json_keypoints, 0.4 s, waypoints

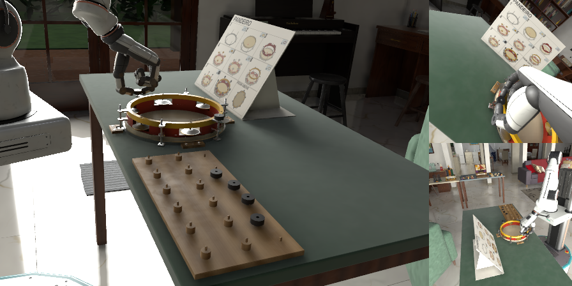R 493 146 55, -1 -1 -100, 99 -16 0, 8, tips 25 45 154, 25 87 156, 9 61 100, -14 57 90, -30 56 81. Base. Camera -146 -936 426, 61 69 -38, 76 -64 6
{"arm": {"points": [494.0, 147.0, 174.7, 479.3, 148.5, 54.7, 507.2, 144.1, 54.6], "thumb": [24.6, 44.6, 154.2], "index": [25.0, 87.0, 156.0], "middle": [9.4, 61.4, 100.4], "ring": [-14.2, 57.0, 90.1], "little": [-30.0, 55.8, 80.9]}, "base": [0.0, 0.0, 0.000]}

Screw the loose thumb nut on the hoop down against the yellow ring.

{"arm": {"points": [493.3, 145.7, 175.6, 485.5, 152.2, 55.6, 500.7, 139.2, 55.6], "thumb": [25.6, 53.5, 151.2], "index": [26.7, 78.8, 153.0], "middle": [9.1, 61.5, 93.2], "ring": [-14.1, 58.1, 83.5], "little": [-29.9, 57.7, 75.5]}, "base": [0.1, -0.1, 0.000]}
